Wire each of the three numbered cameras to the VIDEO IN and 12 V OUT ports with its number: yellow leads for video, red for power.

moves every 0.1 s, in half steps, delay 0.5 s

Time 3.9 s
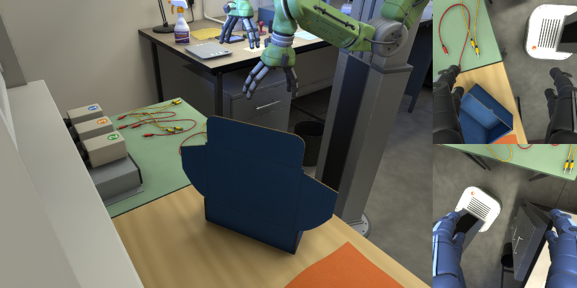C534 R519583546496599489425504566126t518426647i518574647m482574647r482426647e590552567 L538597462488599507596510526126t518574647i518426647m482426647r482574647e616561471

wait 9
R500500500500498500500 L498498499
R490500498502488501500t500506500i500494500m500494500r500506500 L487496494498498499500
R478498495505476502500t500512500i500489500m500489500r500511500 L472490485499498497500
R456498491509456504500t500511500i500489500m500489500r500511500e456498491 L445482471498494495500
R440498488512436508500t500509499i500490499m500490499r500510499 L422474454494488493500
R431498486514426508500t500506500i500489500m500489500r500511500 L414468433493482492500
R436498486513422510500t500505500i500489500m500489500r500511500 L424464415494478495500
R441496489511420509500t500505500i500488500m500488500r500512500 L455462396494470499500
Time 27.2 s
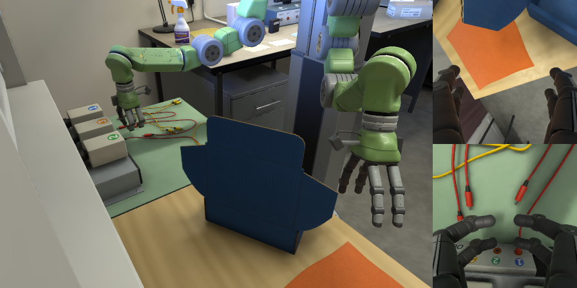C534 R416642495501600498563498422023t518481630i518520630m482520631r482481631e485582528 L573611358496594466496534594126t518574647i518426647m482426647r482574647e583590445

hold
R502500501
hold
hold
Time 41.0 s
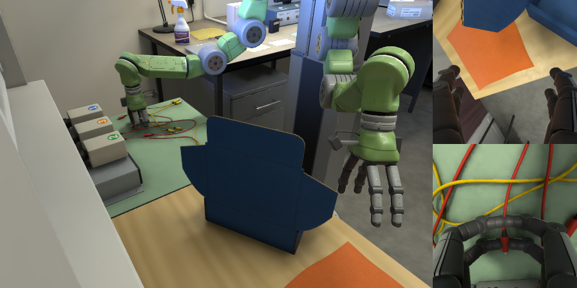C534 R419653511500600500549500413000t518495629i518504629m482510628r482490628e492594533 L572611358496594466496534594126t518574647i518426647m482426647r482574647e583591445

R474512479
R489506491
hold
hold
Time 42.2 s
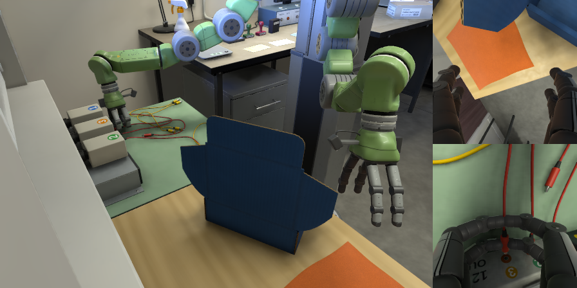C534 R406651499518595475551470420000t518495629i518504629m482510628r482490628e469580531 L572611358496594466496534594126t518574647i518426647m482426647r482574647e583591445

R486498492
R484498491500500500500
R482496487
R483498488
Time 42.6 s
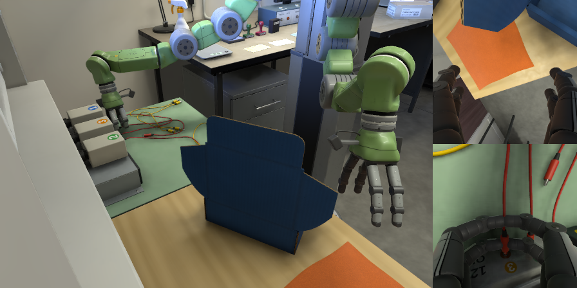C534 R404651497518595475550469419000t518495629i518504629m482510628r482490628e466578530 L572611358496594466496534594126t518574647i518426647m482426647r482574647e583591445

R484496491
hold
R489496495
R496496498
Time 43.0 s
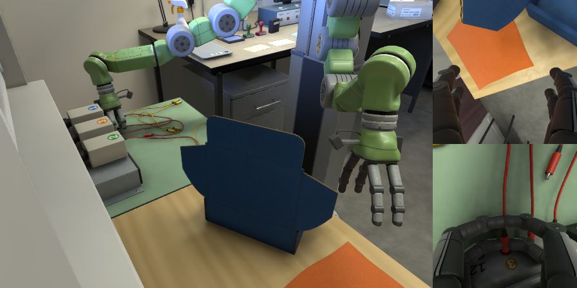C534 R402651496518595475550469419000t518495629i518504629m482510628r482490628e463574528 L573611358496594466496534594126t518574647i518426647m482426647r482574647e583591445

R501496503
R505496504
hold
hold
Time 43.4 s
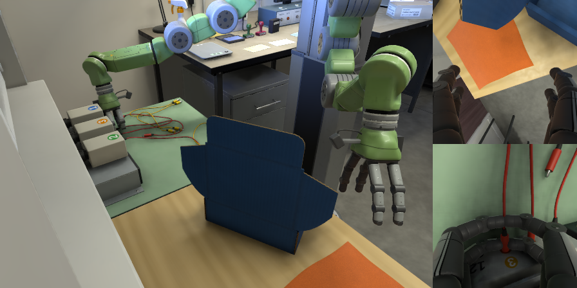C534 R402651496518595475549469419000t518495629i518504629m482510628r482490628e463574528 L573611358496594466496534594126t518574647i518426647m482426647r482574647e583591445

hold
Rt500514489i500477482m500477484r500524484
Rt500504495i500491492m500488493r500512493
R504498502t500490502i500508500m500504500r500497500
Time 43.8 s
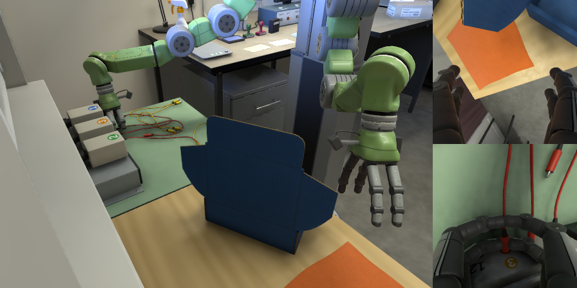C534 R402651496518595475550469419000t518495629i518504629m482510628r482490628e465576529 L572611358496594466496534594126t518574647i518426647m482426647r482574647e583591445

Rt500486502i500515502m500509502r500491502
Rt501485502i500517502m500510502r500490502
Rt501492501m500508502
Rt500499500i500504501m500503501r500497501
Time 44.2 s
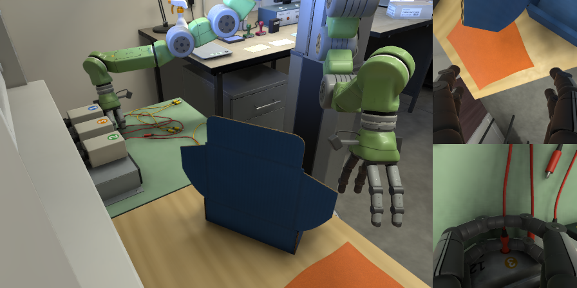C534 R402651496518595475550469419000t518494629i518504629m482510629r482490629e465576529 L572611358496594466496534594126t518574647i518426647m482426647r482574647e583591445

Ri500499500
R501492503m500499500r500501500
R501482507i500499500
R511470514502500501500
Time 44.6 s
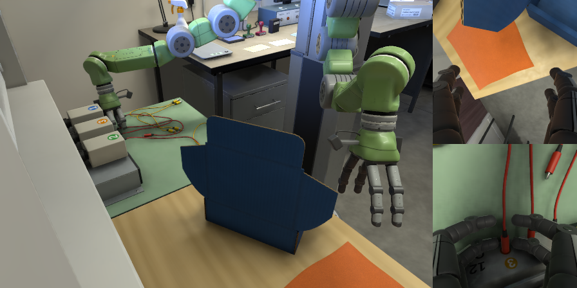C534 R402651496518595475550469419025t519479631i518520631m482520630r482480631e465576529 L572611358496594466496534594126t518574647i518426647m482426647r482574647e583591445

R529462524506500505500
R553466520511506509500
R582480504515518511500
R601494485517530510500
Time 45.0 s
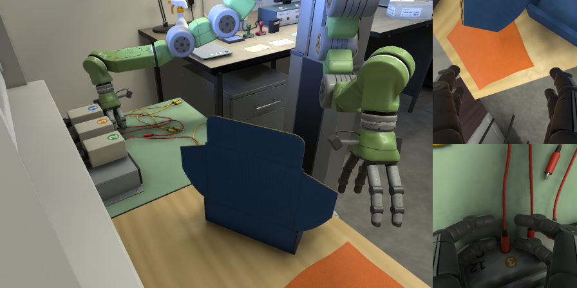C534 R402649497518595475550470419023t518480631i518520631m482520631r482480631e465576529 L572611358496594466496534594126t518574647i518426647m482426647r482574647e583591445

R608504470518536508500
R600512464519538506500
R588522465515534505500
R564528476512524503500
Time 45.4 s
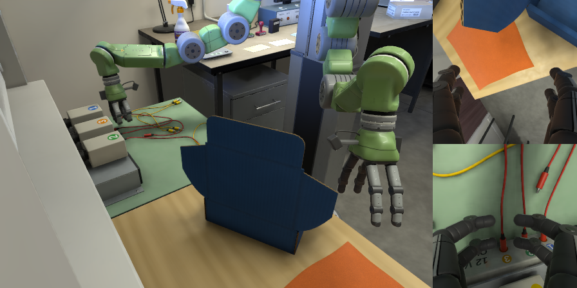C534 R412643500511598481547478414023t518481631i518520631m482520631r482480631e480586531 L572611358496594466496534594126t518574647i518426647m482426647r482574647e583591445

R534530489504512500500
R510522498501504498500
R502510501
R502502501500500500500
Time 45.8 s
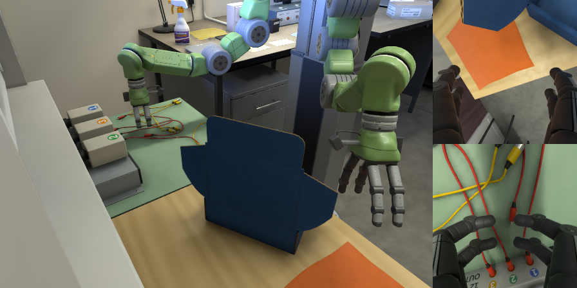C534 R432645493501600492524492403023t518481631i518520631m482520631r482480631e500596530 L572611358496594466496534594126t518574647i518426647m482426647r482574647e583591445

R502498501
hold
R501502503t500501499i500497499m500498499r500502499
R501512503t500506497i500490495m500490495r500510495
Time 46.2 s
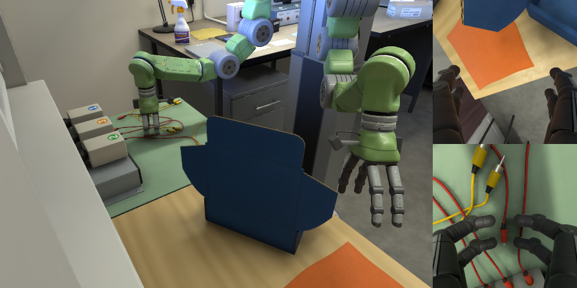C534 R436650492501600495518495402023t518481631i518520631m482520631r482480631e503598530 L572611358496594466496534594126t518574647i518426647m482426647r482574647e583591445

R499518502t500501499i500497499m500497499r500503499
R499518502t500506498i500491496m500491496r500509496
R501514503t500499502i500503503m500503503r500497503
R501510503
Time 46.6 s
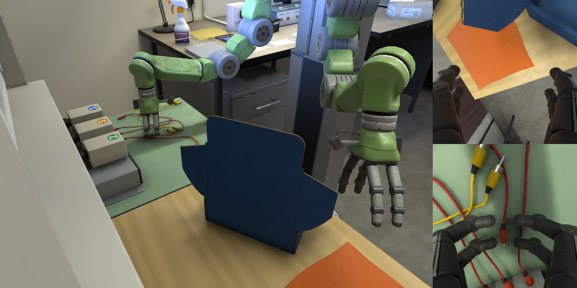C534 R436650492501600495518495402022t518481631i518519631m482519631r482481631e503599530 L572611358496594466496534594126t518574647i518426647m482426647r482574647e583591445

R501506503m500505503r500495503
hold
R502500501
Ri500501500
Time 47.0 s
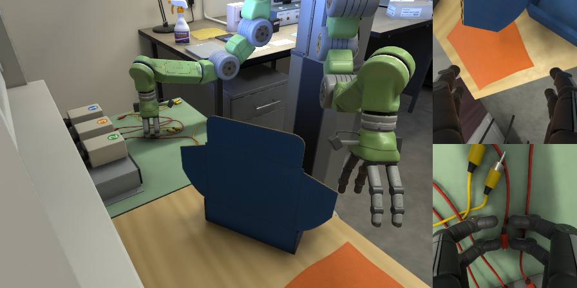C534 R436654492501600495518495402010t518486629i518512628m482512628r482488628e504600530 L572611358496594466496534594126t518574647i518426647m482426647r482574647e583591445

hold
R501502503t500506500i500495500m500495500r500505500
R501504503t500505500
R502504501t500504500i500495500m500495500r500505500
Rt500503501i500495500m500495500r500505501
Ri500495500m500500499r500500501
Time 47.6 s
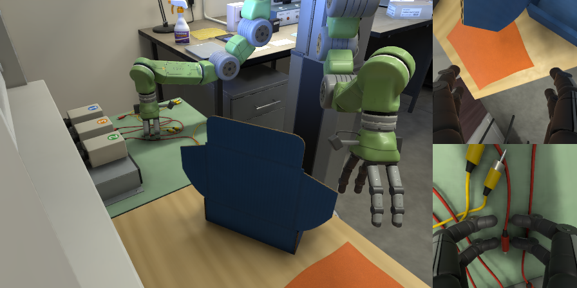C534 R436655492501600495518495402017t518483631i518517631m482517631r482483631e504600530 L572611358496594466496534594126t518574647i518426647m482426647r482574647e583591445

Rt500503500i500494499m500501499r500499500
Rt500504500i500494499
Ri500494500
Rt500504500
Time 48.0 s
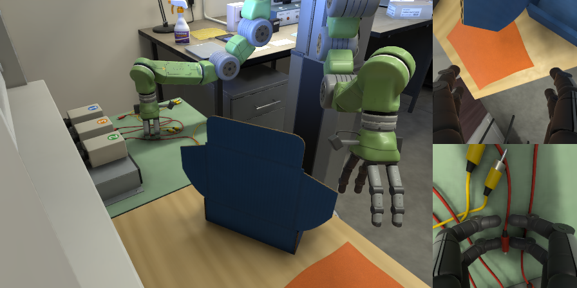C534 R436655492500600495518495402006t518489630i518511631m482512631r482488631e504600530 L572611358496594466496534594126t518574647i518426647m482426647r482574647e583591445

Rt500499500i500499499
Rt500507495i500488492m500488494r500512494
Rt500514489i500478482m500478486r500522486
R501500503t500519485i500471475m500473479r500528479
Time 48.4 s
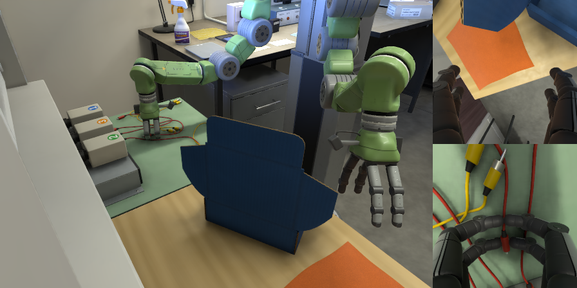C534 R436655492500600495518495402000t518492631i518507631m482513630r482487630e504600530 L572611358496594466496534594126t518574647i518426647m482426647r482574647e583591445

R501494503
R505486502m500474480r500526480
R512476503t501519486
R528464506498500504500
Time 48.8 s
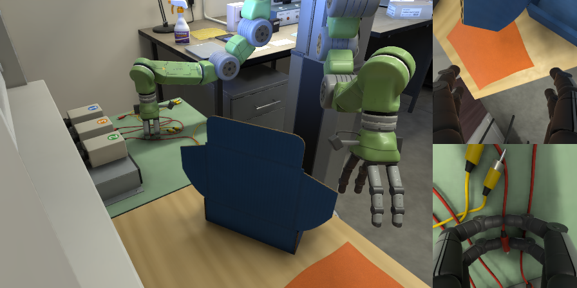C534 R436655492501600495518495402000t518492630i518506631m482511629r482489629e503600530 L572611358496594466496534594126t518574647i518426647m482426647r482574647e583591445

R550448510495500506500
R575440514492500512500t500519485i500471474r500527480e577500537 Le500502500
R591432517489498519500m500473480
R580420521492492523500
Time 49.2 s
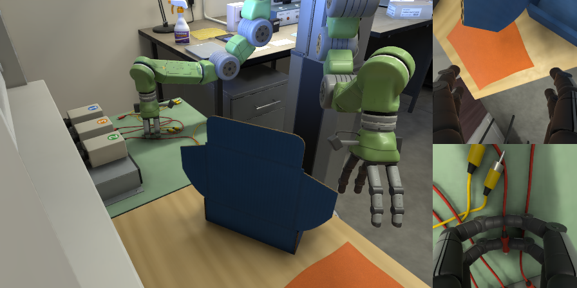C534 R437653492501600495518495402000t518493630i518506631m482510629r482490629e504600530 L572611358496594466496534594126t518574647i518426647m482426647r482574647e583591445

R548406530500482524500
R502400534513472524500r500527479
R460406535526468521500
R428430518532468512500
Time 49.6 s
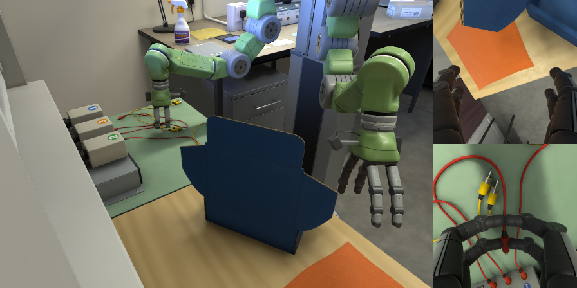C534 R451640494491599490519492402000t518493630i518506631m482510629r482490629e520600538 L572611358496594466496534594126t518574647i518426647m482426647r482574647e583591445

R409462487532470501500
R410500457529478489500
R423532432523488479500
R435554420514496478500
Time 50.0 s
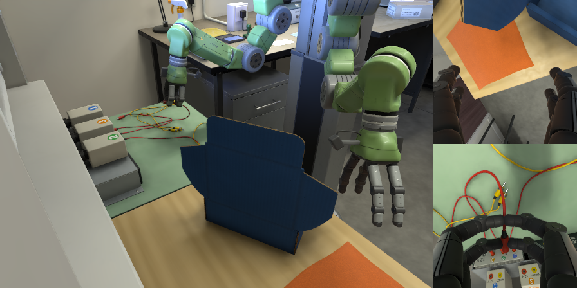C534 R453621500476597494537503407000t518493630i518506631m482510629r482490629e526595541 L573611358496594466496534594126t518574647i518426647m482426647r482574647e583591445

R441558418510498483500
R446550430505500489500
R450536445
R458522461
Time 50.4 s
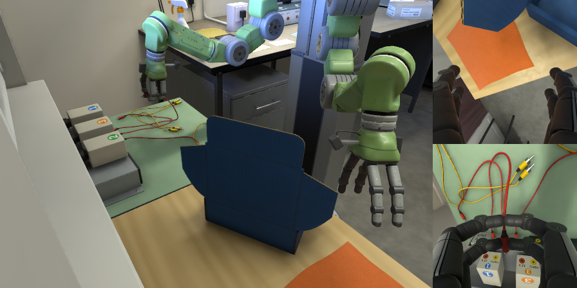C534 R435619494483598510552518417000t518493630i518506631m482510629r482490629e506585527 L572611358496594466496534594126t518574647i518426647m482426647r482574647e583591445

R468512474
R480508486
R491504496
hold
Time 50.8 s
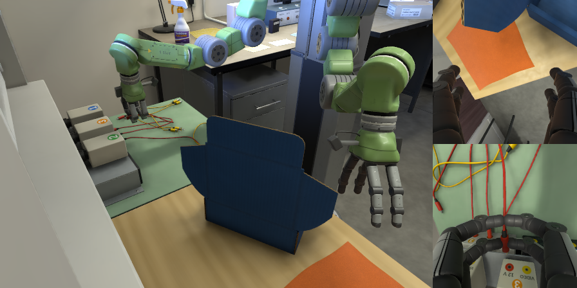C534 R423630479493598516554518418000t518493630i518506631m482510629r482490629e490581514 L572611357496594466497534594126t518574647i518426647m482426647r482574647e583591445

hold
hold
R497498497499504502500
R492498494499508502500
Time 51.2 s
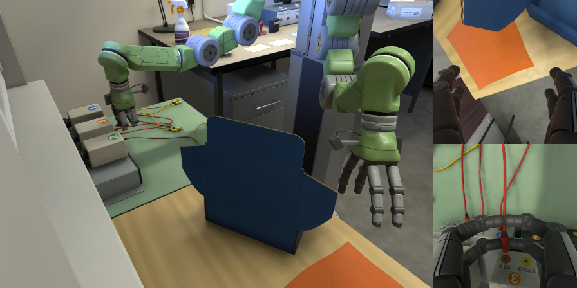C534 R418632475492598515554517418000t518493630i518506631m482510629r482490629e485579511 L572611358496594466496534594126t518574647i518426647m482426647r482574647e583591445

R490500493499508502500
R489500495
R490500493
R490498493
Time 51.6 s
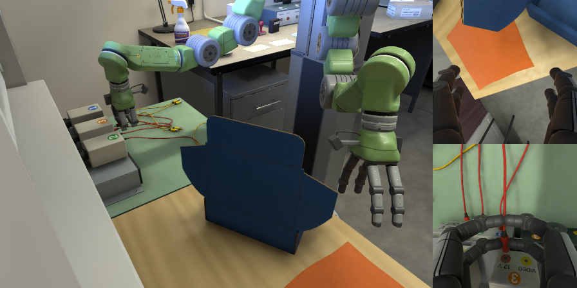C534 R418632475491598515553517417000t518493630i518506631m482510629r482490629e485579511 L572611358496594466496534594126t518574647i518426647m482426647r482574647e583591445

R488498492
R484498491
R481498489
R481498489
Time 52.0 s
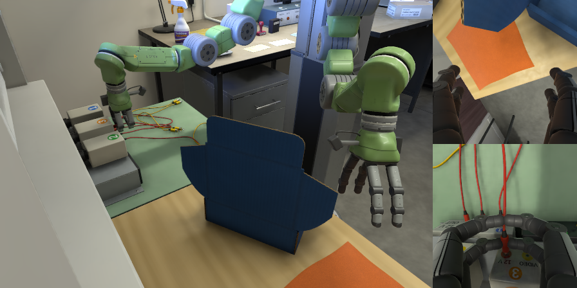C534 R416632473492598515550517415000t518493630i518506631m482510629r482490629e483578509 L572611358496594466496534594126t518574647i518426647m482426647r482574647e583591445

hold
hold
R489496495
R494496499
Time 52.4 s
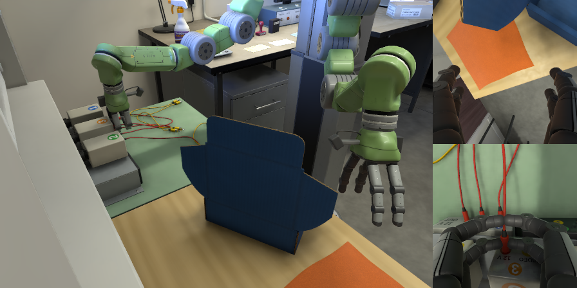C534 R414633472492598515550517415000t518493630i518506631m482510629r482489629e481576508 L573611358496594466496534594126t518574647i518426647m482426647r482574647e583591445

R499496502
R505496504
hold
hold
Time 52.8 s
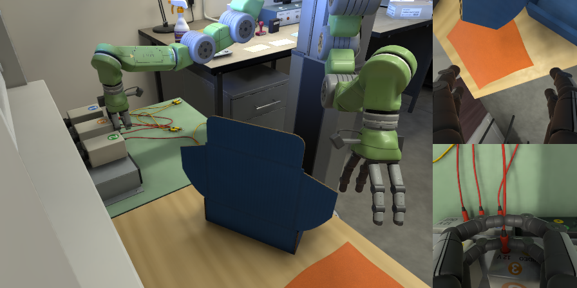C534 R414633472491599515549517415000t518493630i518506631m482510629r482489629e481576508 L573611358496594466496534594126t518574647i518426647m482426647r482574647e583591445

hold
Rt500517487i500473478m500476482r500525482
Rt500507493i500487489m500487491r500514491
Rt500494499i500504498m500501499r500499499
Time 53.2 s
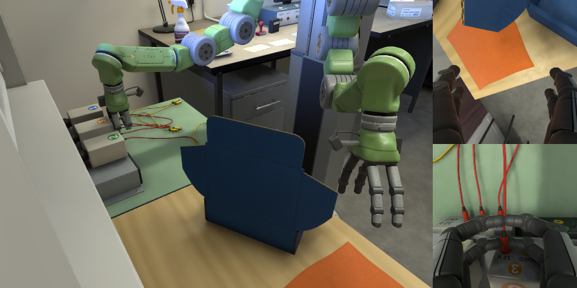C534 R414632472491598515550517415000t518493630i518506631m482510629r482489629e482577509 L572611357496594466496534594126t518574647i518426647m482426647r482574647e583591445

Rt500490500i500511499m500507501r500494501
Rt500490501i500513500m500508501r500493501
Rt500494501i500509501r500494501
Ri500503501m500502501r500497501
Rt500501500r500500501
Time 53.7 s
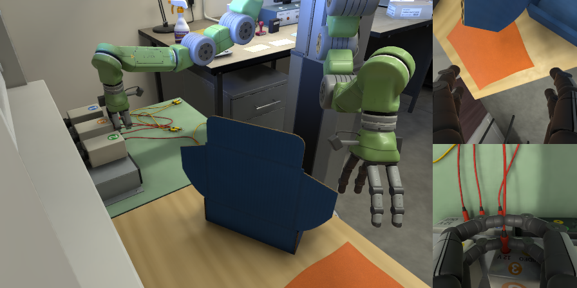C534 R414632473491598515550517415000t519493630i518506631m482510630r482489630e482577509 L572611358496594466496534594126t518574647i518426647m482426647r482574647e583591445

R504492502t500501500m500499500r500501500
R506480501
R518468508497500503500
R537458521488498508500
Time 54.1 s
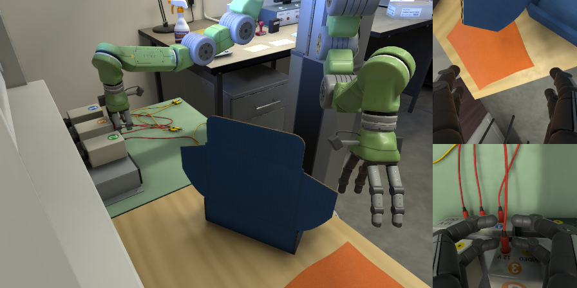C534 R414632473491598515550517415019t519482630i518517630m482518630r482482630e482577509 L572611358496594466496534594126t518574647i518426647m482426647r482574647e583591445

R559466535483492514500
R576484545480480520500
R586504552483470519500
R593520556489462515500
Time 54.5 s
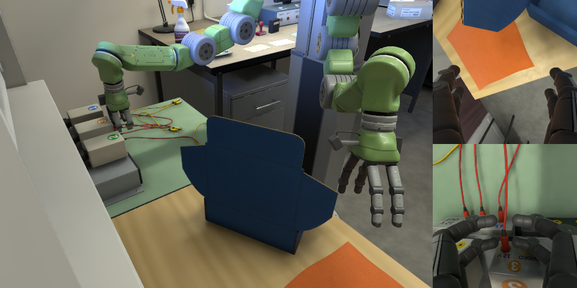C534 R415630472491598515550517415018t519483630i518517631m482517631r482483631e484577509 L572611358496594466496534594126t518574647i518426647m482426647r482574647e583591445

R598532555496458505500
R599542554505458494500
R599548554513458482500
R597554553516456474500
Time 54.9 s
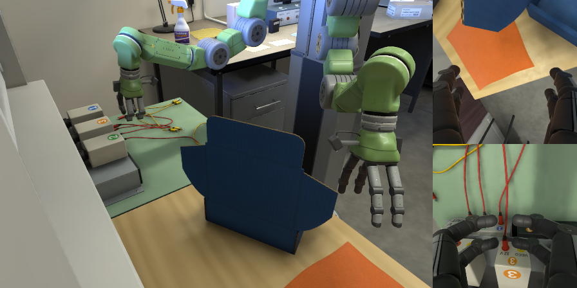C534 R428624479479598501556513418018t519483630i518517631m482517631r482483631e503590524 L572611358496594466496534594126t518574647i518426647m482426647r482574647e583591445

R591558550515458472500
R582560546512464475500
R565556536508472482500
R535544520504486491500
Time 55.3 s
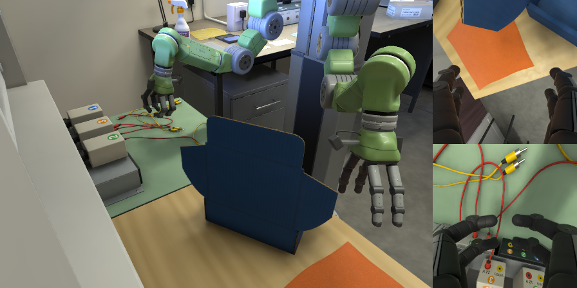C534 R448631490478597493578513438018t519483630i518517631m482517631r482483631e522596538 L572611358496594466496534594126t518574647i518426647m482426647r482574647e583591445

R514530508502496496500
R504514502
hold
R499500502
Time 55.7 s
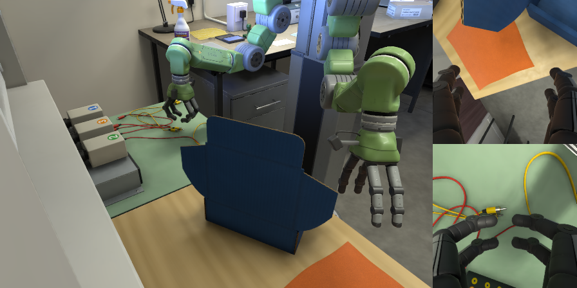C534 R467643499497600499593502463018t519483630i518517631m482517631r482483631e531597544 L572611358496594466496534594126t518574647i518426647m482426647r482574647e583591445

hold
R499502502t500504500i500495500m500495500r500505500
R499510502
R499518502t500504500i500495500m500495500r500505500
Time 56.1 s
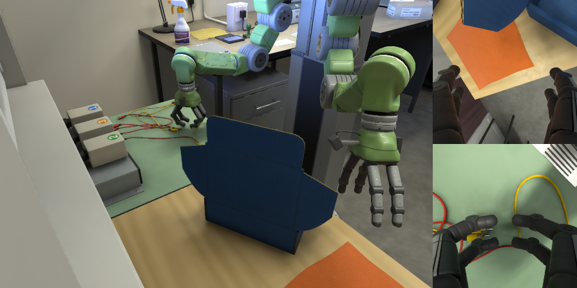C534 R470649501500600500594500467018t519483630i518517631m482517631r482483631e532598545 L572611358496594466496534594126t518574647i518426647m482426647r482574647e583591445

R502520501t500503500i500496500m500496500r500504500
R502518501t500503500i500497500r500503500
R501514503t500502498i500495497m500495497r500505497
R498508504t500499500i500499500m500499500r500501500
R491504505t500502499i500496498m500496498r500504498
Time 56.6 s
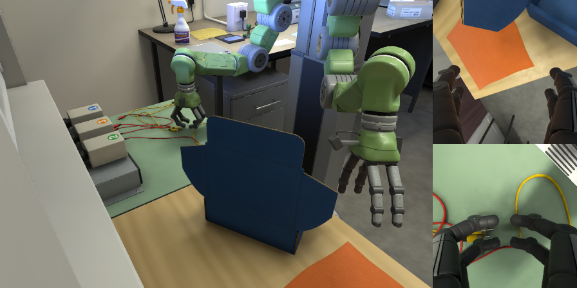C534 R470650501500600500594500467010t519487630i518513631m482513631r482487631e532599545 L572611358496594466496534594126t518574647i518426647m482426647r482574647e583591445

R483504508t500507496i500490494m500490494r500510494
R475504513t500510494i500485491m500485491r500514492
R470500517t500499502i500504503m500503502r500496503
R469498519t500497503r500495504
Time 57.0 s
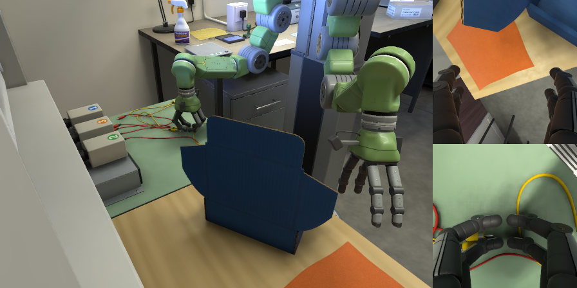C534 R469654501500600500594500467003t519490629i518509629m482509629r482491629e532600545 L572611358496594466496534594126t518574647i518426647m482426647r482574647e583591445

R474498519m500504502r500495503
R487500525r500498501
R499498530i500501500m500501500
R512498532
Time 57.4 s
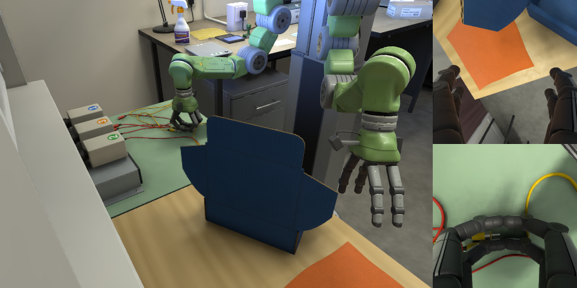C534 R465654503500600500594500467000t519493628i518504627m482506628r482495628e530600543 L572611358496594466496534594126t518574647i518426647m482426647r482574647e583591445

R518500528
R519500522
R513496515
R506488507
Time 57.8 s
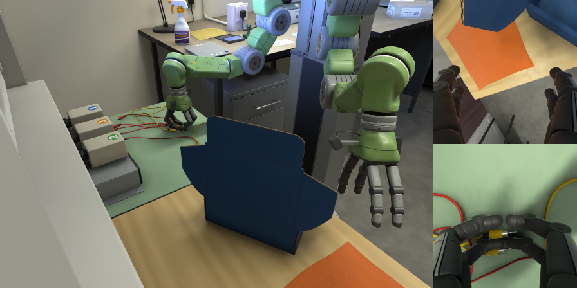C534 R461654507500600500594500467003t519490631i518509631m482510630r482490631e529599543 L572611358496594466496534594126t518574647i518426647m482426647r482574647e583591445

R500478500
R499472497
R501472498
hold
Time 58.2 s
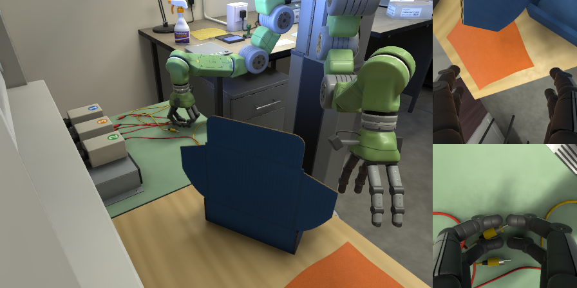C534 R464654512500600499594500467003t519490631i518509631m482510630r482490631e534599546 L572611358496594466496534594126t518574647i518426647m482426647r482574647e583591445

R502494501
hold
hold
hold
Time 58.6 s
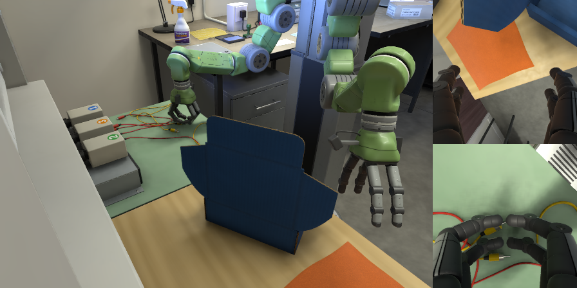C534 R464650512500600500594500467003t519490631i518509631m482510630r482490631e533598545 L572611358496594466496534594126t518574647i518426647m482426647r482574647e583591445

Re496512498
hold
hold
hold
hold
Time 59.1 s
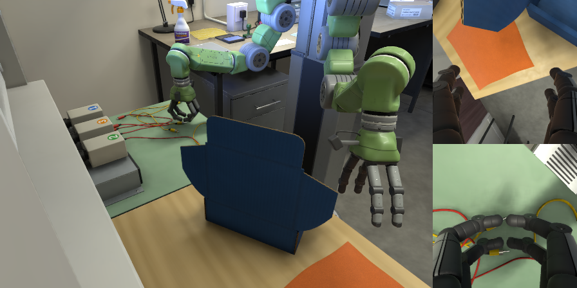C534 R464648512500600500594500467003t519490631i518509631m482510630r482490631e533597545 L572611358496594466496534594126t518574647i518426647m482426647r482574647e583591445

hold
hold
hold
hold
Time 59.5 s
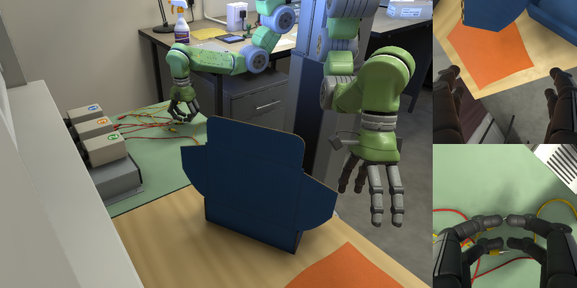C534 R464648512500600500594500467003t519490631i518509631m482510630r482490631e533599545 L572611358496594466496534594126t518574647i518426647m482426647r482574647e583592444

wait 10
R499494502 L501494503
R499480502e500482500 L501480503e500482500
R502464501e500466500 L502464501e500466500
R502454501e500456500 L502452501e501456498
R501454503e500456500 L501452503e500456500
R501460503e500458500 L501458503e499458502
R502476501e502470501 L501476503e501472503
R502492501
